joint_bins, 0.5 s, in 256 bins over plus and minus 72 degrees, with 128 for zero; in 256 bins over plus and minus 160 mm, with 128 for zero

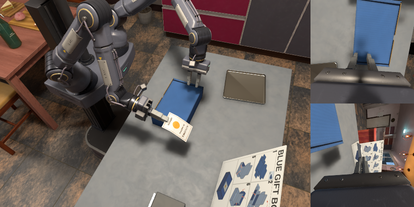R joints -37 55 -46 127 -4 -65 -72, 562 -175 1018, 96 7 -26, 26 2 96, 0. L joints 10 55 37 75 -41 63 -52, 571 74 986, 2 -24 -97, -100 -6 0, 28. Torso joints 583. Base. Camera 830 -576 1759, -37 48 -79, 86 50 -10

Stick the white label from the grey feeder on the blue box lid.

101 137 142 132 169 131 119 0 128 128 128 128 128 128 128 65 128 128 128 128
